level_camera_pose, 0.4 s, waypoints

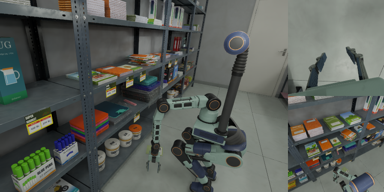R 139 1131 1058, 0 100 -1, 99 0 -16, 80. Base. Camera 1263, 2 38 93, 100 -5 0
R535783514500600499599500484080 B500500500

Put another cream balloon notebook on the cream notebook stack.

R535783514500600499599499484080 B514468500
